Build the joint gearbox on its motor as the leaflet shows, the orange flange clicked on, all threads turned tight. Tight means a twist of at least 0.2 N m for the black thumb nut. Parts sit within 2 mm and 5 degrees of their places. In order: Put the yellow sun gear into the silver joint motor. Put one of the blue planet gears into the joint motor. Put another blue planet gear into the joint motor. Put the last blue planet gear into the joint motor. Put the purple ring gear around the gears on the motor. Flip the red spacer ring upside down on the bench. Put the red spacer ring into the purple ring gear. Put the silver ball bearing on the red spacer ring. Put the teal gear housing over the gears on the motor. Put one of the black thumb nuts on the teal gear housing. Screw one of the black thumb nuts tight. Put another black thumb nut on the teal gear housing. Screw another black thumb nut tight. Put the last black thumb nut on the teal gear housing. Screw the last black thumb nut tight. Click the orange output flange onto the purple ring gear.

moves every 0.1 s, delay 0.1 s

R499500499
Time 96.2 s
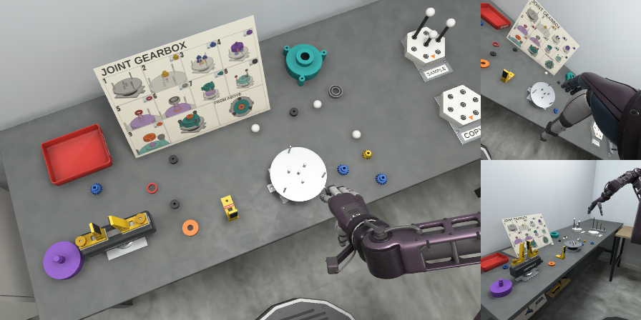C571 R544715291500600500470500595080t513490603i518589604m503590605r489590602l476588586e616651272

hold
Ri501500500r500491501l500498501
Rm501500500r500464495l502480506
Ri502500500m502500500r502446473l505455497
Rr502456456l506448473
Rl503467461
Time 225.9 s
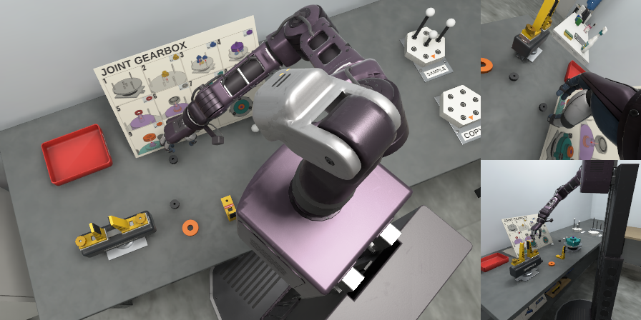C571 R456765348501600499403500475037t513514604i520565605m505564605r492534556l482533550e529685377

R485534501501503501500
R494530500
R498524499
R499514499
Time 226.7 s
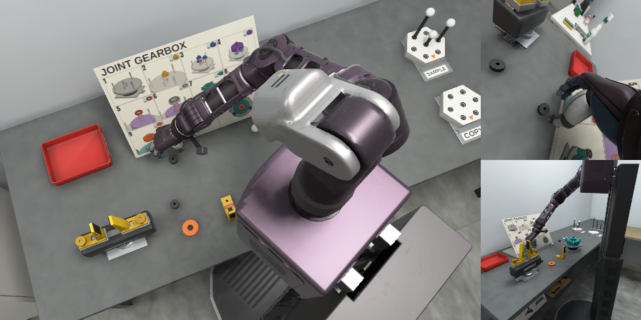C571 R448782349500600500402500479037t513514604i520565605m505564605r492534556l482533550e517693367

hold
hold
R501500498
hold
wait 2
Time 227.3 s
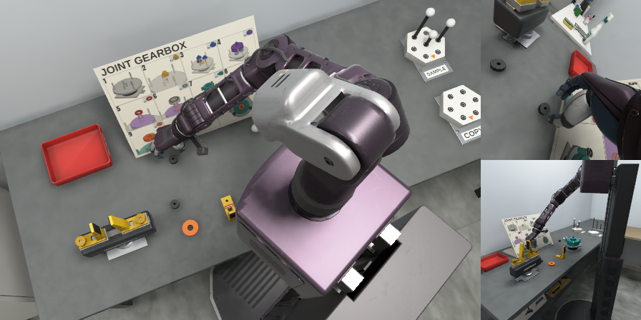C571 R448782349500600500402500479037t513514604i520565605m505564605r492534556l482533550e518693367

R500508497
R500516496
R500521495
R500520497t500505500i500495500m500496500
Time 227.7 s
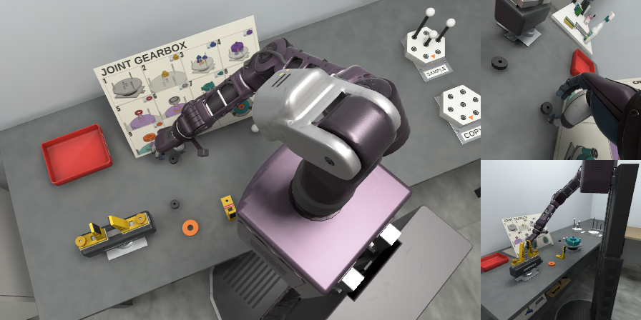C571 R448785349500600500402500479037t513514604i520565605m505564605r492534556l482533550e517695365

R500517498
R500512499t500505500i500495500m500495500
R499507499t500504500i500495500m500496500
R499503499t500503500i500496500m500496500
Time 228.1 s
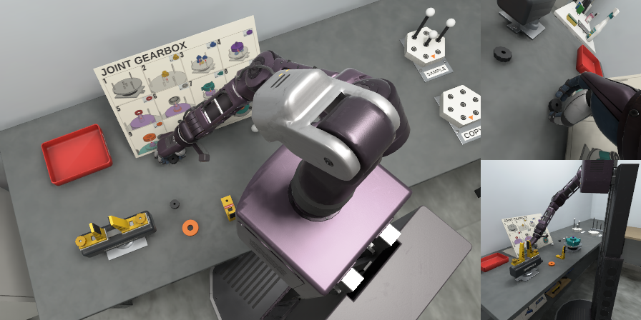C571 R448792348500600500402500479029t513519604i520560605m505560605r492534556l482533550e512697360

Rt500503500i500495500m500496500
R500501499t500503500i500495500m500496500
Rt500501500i500497500m500496500
R500500499i500499500m500500501
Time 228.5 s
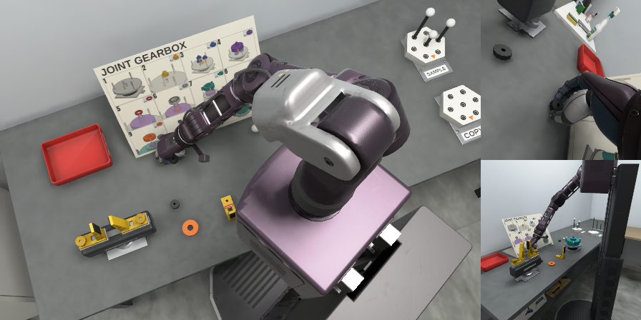C571 R448793348500600500402500479021t513521604i520555605m505556605r492534556l482533550e511697359

Rt500506499i500497499m500498499r500500499l500500499
Rt501513497i499495498m500496498r500500497l501500498
Rt501516496i499493498m500494497
R500497499l501500498
R500491499i499492498m500493498r500500498l501500498
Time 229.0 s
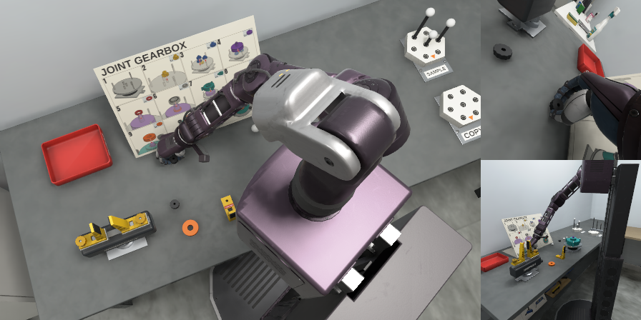C571 R448793348500600500402500479019t513523604i520554605m505555605r492534553l482533549e511697359

R500486499r500500498
R500484499r500500498l500500498
R500487499r500500498l500500498
R500493499
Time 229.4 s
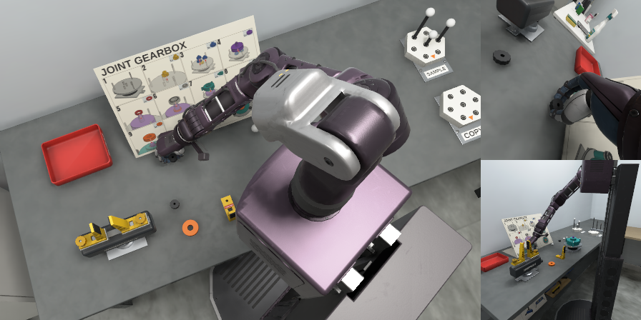C571 R448789348500600500402500479018t513523604i520554605m506554605r492534551l483533546e515696362

Rm499493497r500500498l500500498
hold
hold
Rr500501499l500501499 B498502495
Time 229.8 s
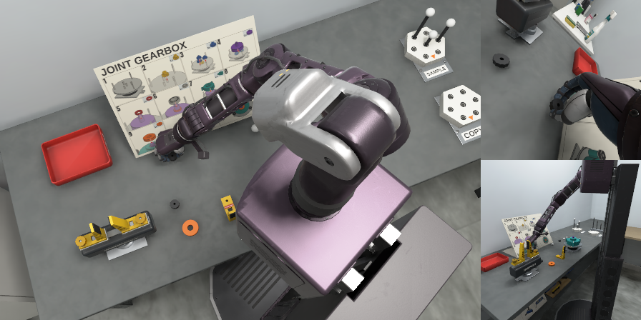C571 R448787348500600500402500479018t513523604i520554605m505554605r492534549l482533544e516696363

B491509482
B482519465
B474527450
Rr500501499l500501499 B470532442
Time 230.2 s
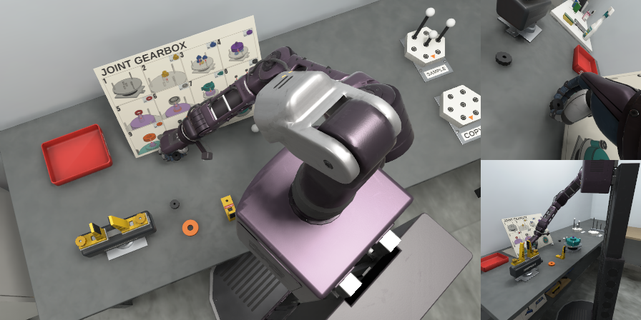C571 R452788348500600499401500484018t513523604i520554605m505554605r492534548l482534543e521696358

B471532442
B474528447
B479522458
B488513476
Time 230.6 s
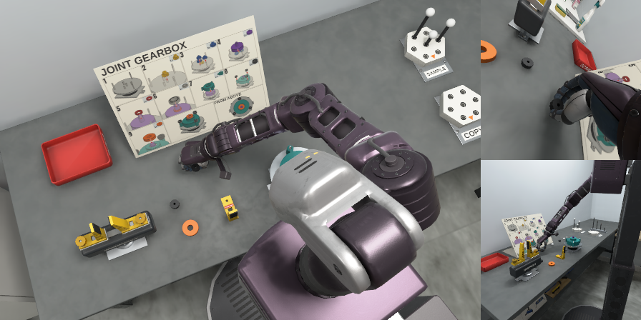C571 R466787340500600500400500502018t513523604i520554605m505554605r492535547l482535543e536696340

hold
hold
hold
hold
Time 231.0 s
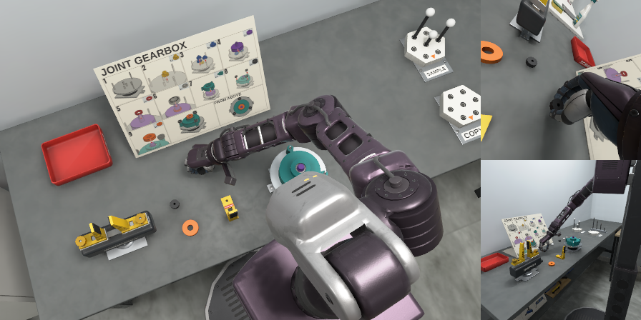C571 R469787339500600500400500506018t513523604i520554605m505554605r492535547l482535543e539696335

hold
hold
hold
hold
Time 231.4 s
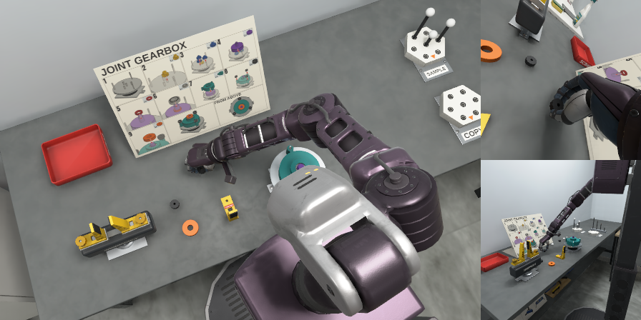C571 R469787339500600500400500506018t513523604i520554605m505554605r492535547l482535543e538696336

R499495498500491500500
R499489497500483500500
R499485500501479500500
R501484503500478500500e461461512
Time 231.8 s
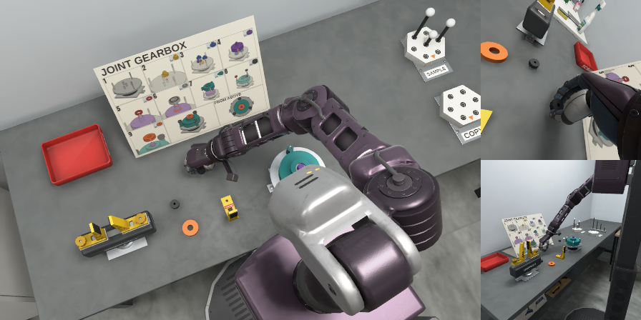C571 R469785338500600500400500495018t513523604i520554605m505554605r492535547l482535543e534690339

R503479503500475500500e475467510
R506474500500472499500e489472511
R509469500500469499500e497473512
R517462502499464499500e502468515
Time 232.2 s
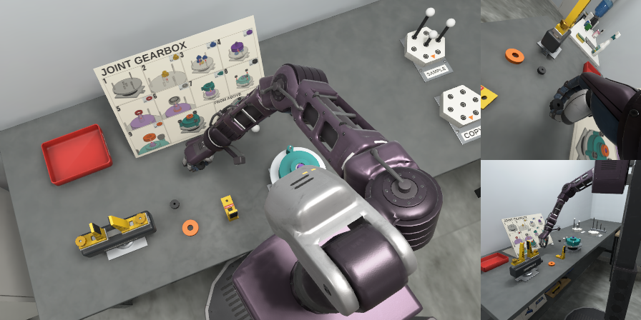C571 R470777339499600501408499462018t513523604i520554605m505554605r492535547l482535543e524677344

R527457504500459498500e508465517
R538459506500456499500e516469517
R546467508500456499500e523478514
R553478509499455499500e527492511
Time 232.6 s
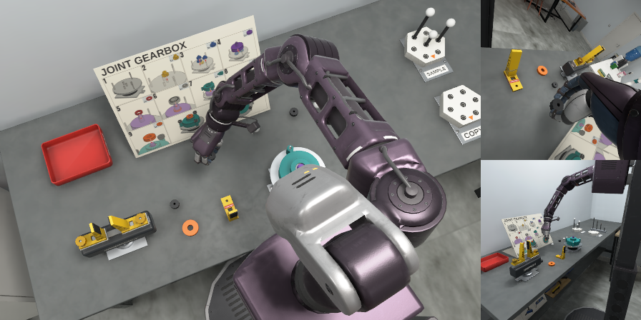C571 R479762341499600501440500420018t513523604i520554605m505554605r492535547l482535543e527664350

R557487510500454499500e529500508
R557494510500455499500e528506505
R558497510500455499500e529508503
R557500510500455499500e525505502
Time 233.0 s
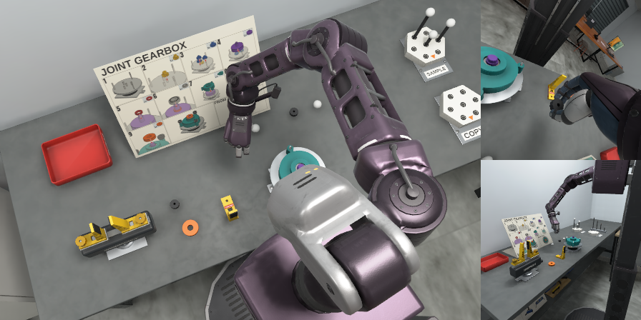C571 R501756346499600500497500400018t513523604i520554605m505554605r492535547l482535543e539662354

R556503510500455499500
R549508509500454499500
R538514507500457499500
R523519503500467499500
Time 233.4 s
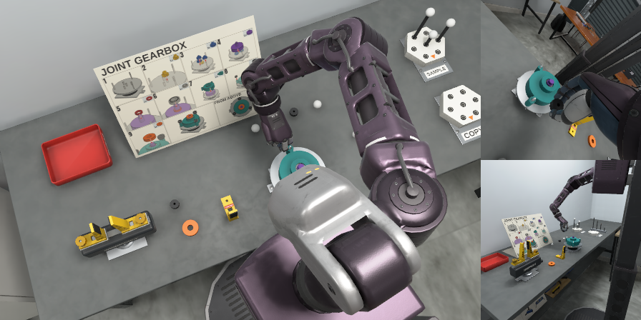C571 R523757351500600500556500417018t513523604i520554605m505554605r492535547l482535543e546662355

R510521500500478500500e495517495
R502515499500489500500e499515495
R500506499500496500500
hold
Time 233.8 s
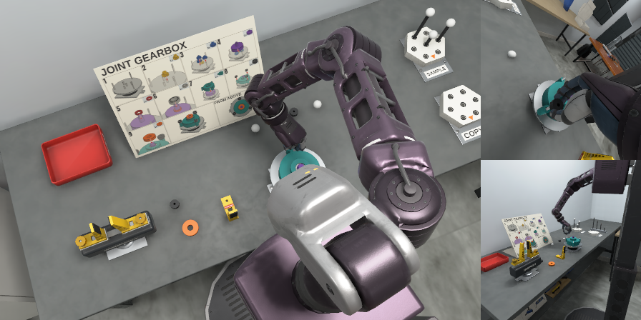C571 R529765352500600500580500440018t513523604i520554605m505554605r492535547l482535543e545667353

hold
hold
R501500497
R502501495
R502504495
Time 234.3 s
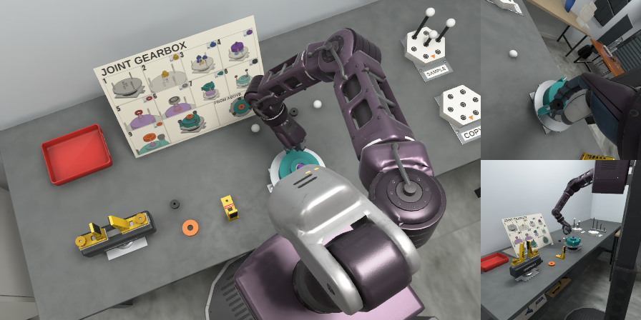C571 R529765352500600500581500441018t513523604i520554605m505554605r492535547l482535543e545668353

R501507497
R500507498
R500506499
R500504499
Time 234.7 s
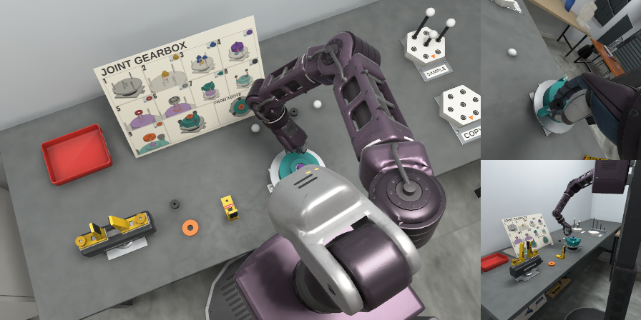C571 R530767351500600500581500441018t513523604i520554605m505554605r492535547l482535543e545670352

R499503499
hold
R499500498
R499500498
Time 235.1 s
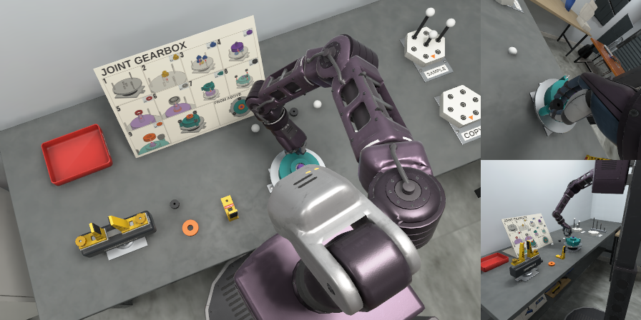C571 R530769351500600500580500441018t513523604i520554605m505554605r492535547l482535543e544671352

R500500498
R501500498
R501500499
hold
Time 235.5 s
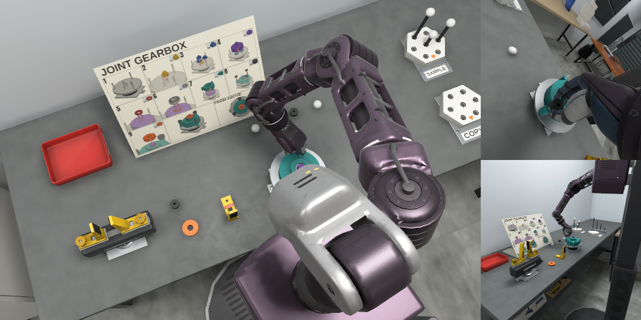C571 R530769351500600500580500441018t513523604i520554605m505554605r492535547l482535543e544671352

R501501500
R500503499
R499504498
R499503498t501515495i498492497m501494498r499501500
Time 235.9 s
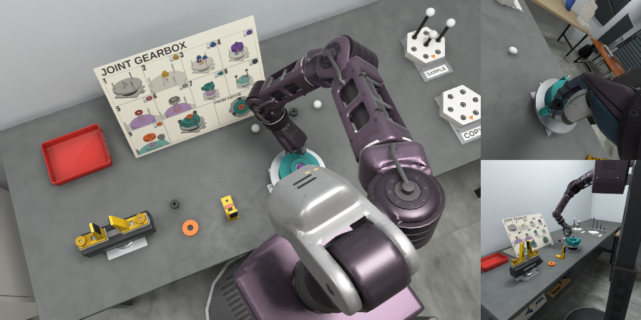C571 R530769351500600500580500441018t513523604i520554605m505554605r492535547l482535543e544671352

hold
hold
hold
R500501499
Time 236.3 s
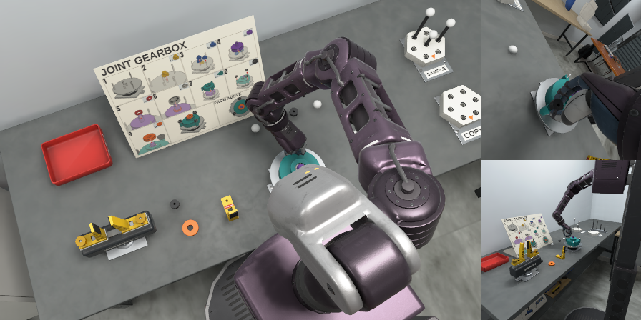C571 R530770351500600500580500441019t513522604i519554605m506554605r491536547l482535542e544672351

R500502499
R499503499
R499502499500504500500
R499501499501523500500
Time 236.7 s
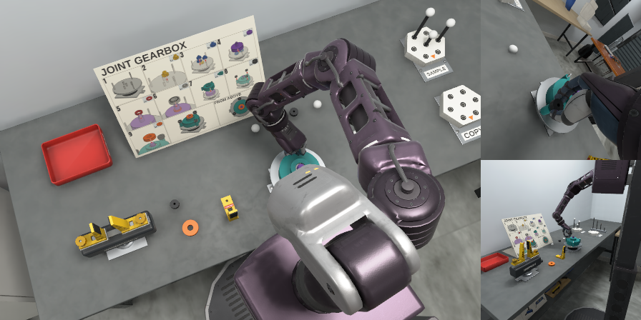C571 R530771351500600500581500441019t513522604i519554605m506554605r491536547l482535542e544673351

R500500498501545500500
R500500498500557500500
R500500499500560500500
R500500499500560500500
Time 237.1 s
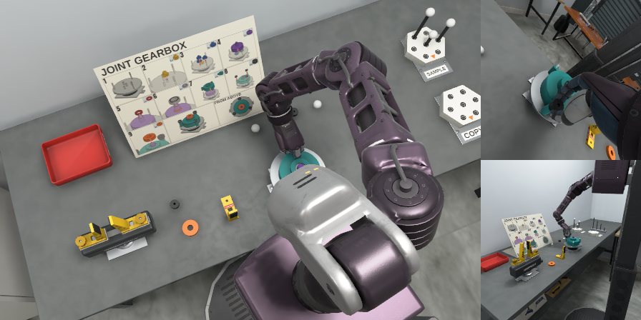C571 R530771351500600500542500409019t512522604i519554605m506554605r491536547l482535542e551675351

R500500499500561500500
R500500499500561501500
R500500499501560501500t503515496i499493499e545494492
R500500499501560500500
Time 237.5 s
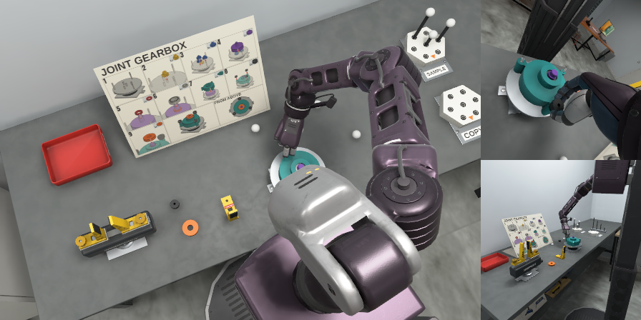C571 R530772351501600500460500408018t512523604i519554605m506554605r491536547l482535542e567675349

R500500499500561500500
R500500499500561501500
R500500499500561501500t502512497i499494498m499495498
R500500499501560500500t501504499i500498499m500498499
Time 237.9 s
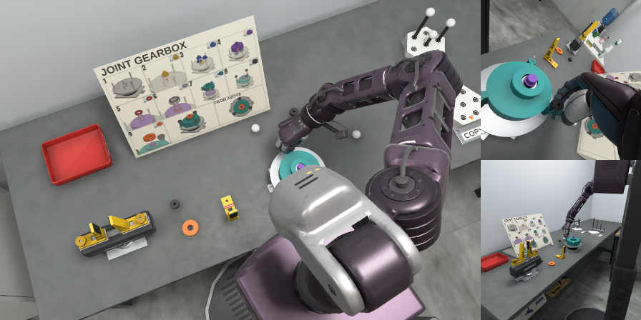C571 R530771351500600500405500468019t513523604i520554606m506554605r491536547l482535542e583673345

R500500499501556500500t500499500i500501500m500501500
R501500499500537500500t500497500i500503500m501503500
R501500499500516500500t500495500i499505500m500505500
Rt500495500i499507500m500505500r500498502l500499503
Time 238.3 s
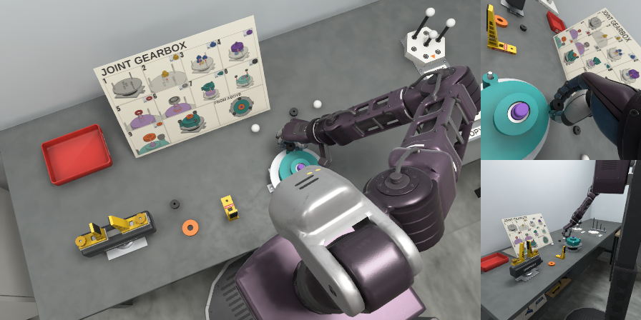C571 R530771351500600499408500538022t512521604i520556606m506557605r491536547l482535542e592675339

Rt500498501m499504500r500499503
Ri500502500m499501500r500498506l501498505
Ri501499500l500499502
Rr500500503l500500501
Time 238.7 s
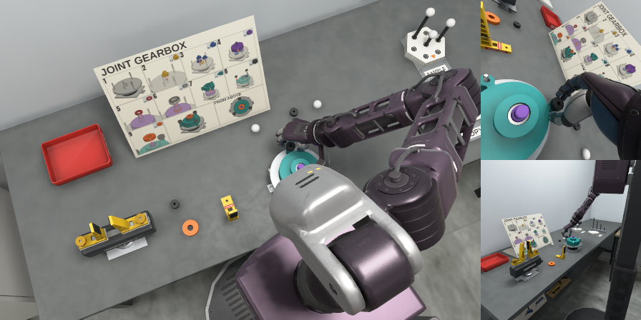C571 R530772351500600500409500541032t512517605i519562606m505562605r491534551l482534546e592675338

R498499498r500500502l500500501
R498499499
Rr500500502
Rl501500501
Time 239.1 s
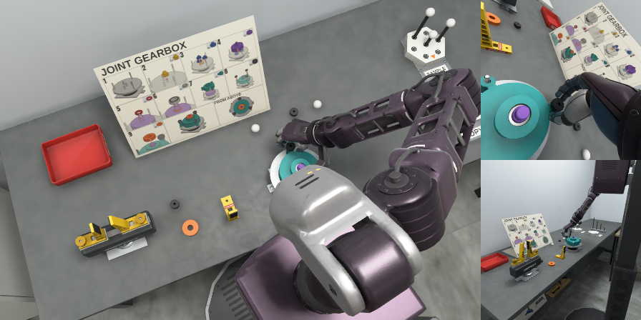C571 R530771351500600500409500541030t512518605i520561606m505561605r491534554l482533548e592675338

Rl501500501
Rl500500501
Rl500500501
Rl500500501
R498499499500488500500
R498499499500466500500
R499499500500448500500
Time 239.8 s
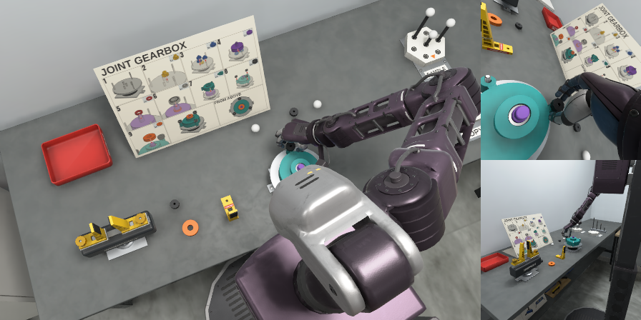C571 R530771350500600500407500536030t512518605i520561606m505561605r491534556l482533550e592675339

R499500500500441500500
R500500500500440499500
R500499500500439499500
R500499500500439499500
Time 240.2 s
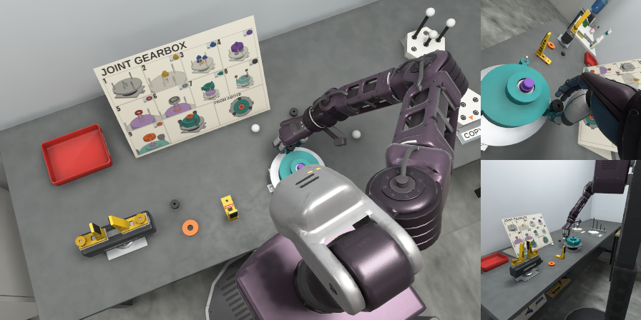C571 R529771350499600500407500462030t512518605i520561606m505561605r491534556l482533550e582672346

R500499499500439499500
R499500499500439499500
R499500499500440499500
R499499499500440499500
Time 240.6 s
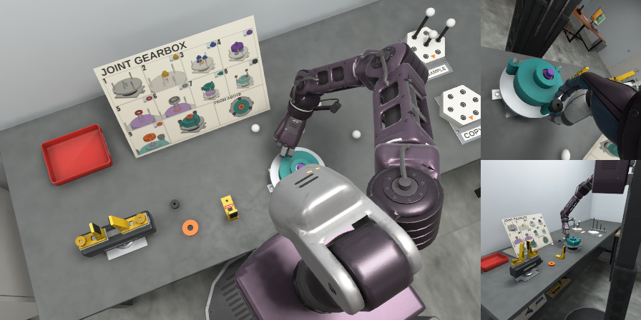C571 R530771351499600500467500406030t512518605i520561606m505561605r491534556l482533550e565674350

R500499499500439499500
R500499499500439499500
R499500499500439499500
R499500499500439499500e475496500
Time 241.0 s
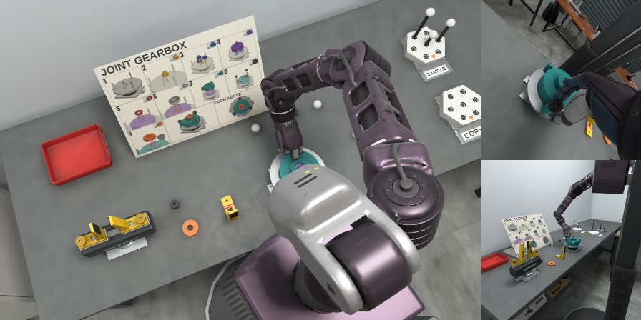C571 R530771351499600500548500412030t512518605i520561606m505561605r491534556l482533550e549674351

R499500498501439499500
R499499498501440500500
R500499498500439500500e490495500
R500499499500439499500
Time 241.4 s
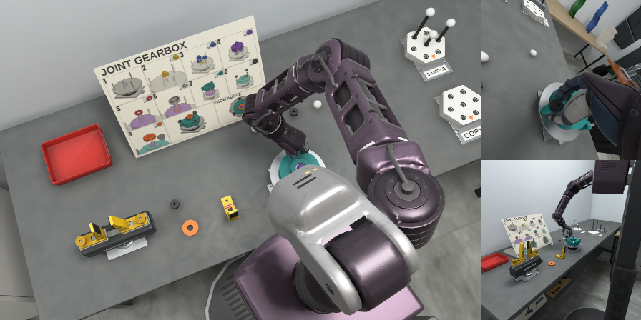C571 R530771351500600500597500477030t512518605i520561606m505561605r491534556l482533550e540672351

R500500498500440500500e501501500
R499500498500440500500t500507500i500493500m500495500e510502501
R499500498500440500500e519505501
R499500498500453500500t500507499i500493499m500495500e519503501
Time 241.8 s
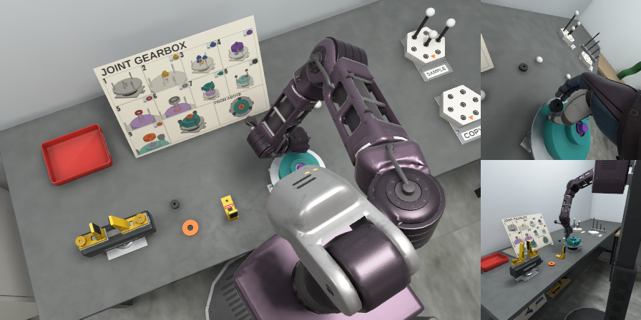C571 R530771351501600499582500558028t512519605i520560606m505560605r491534556l482533550e541671351

R500500498500475501500t500501499i500493499m500495500
Rt500505498i499496499m500498499
Rt500513496i499494498m500496498r500500498l501500499
Rt500520494i498492497m500494497l501500498
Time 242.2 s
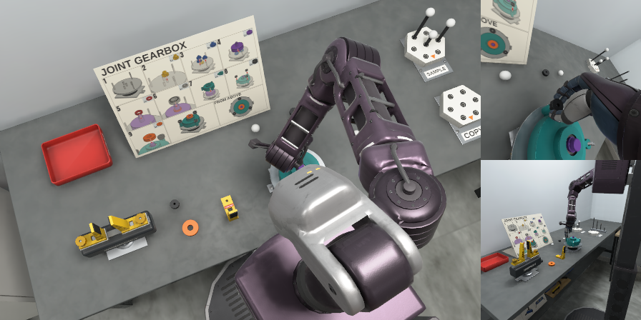C571 R530771351500600500550500587020t514521605i521554606m505555606r491534556l482533550e546671352

Rt500521494i498490497m500493497r500500497
Rt500519494l501500498
R501499499m500492497r500500498l501500498
R502499499r500500498
Rr500500498l500500498
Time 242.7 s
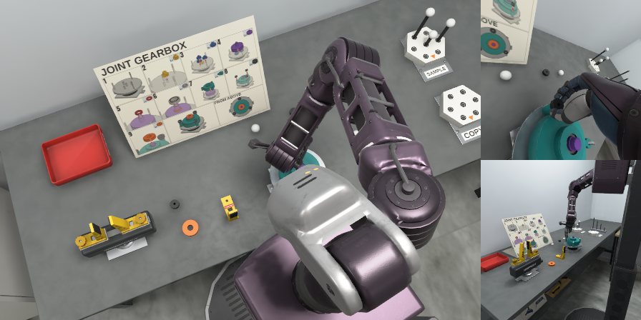C571 R529771351500600499550501586018t514524604i520555606m505556605r492534552l483533547e546672352

hold
Rr500500498l500500498
hold
R502499499501504499500
R502500499501523499500r500501498l500501499
R502500499500545500500
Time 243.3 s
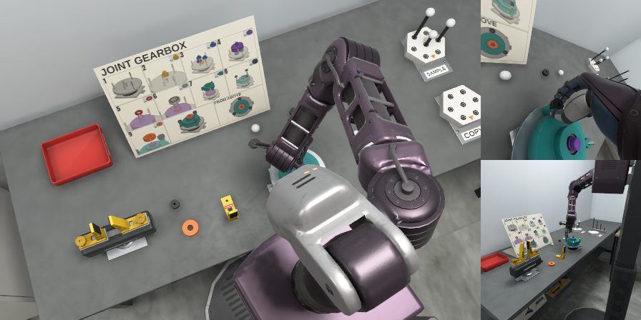C571 R530771351500600500552500586018t514524605i520554606m505555605r492534550l482533544e546672352

R502499499500558500500
R502499499500560500500e499505498
R502500498500561499500
R501499498500562499500e501504498
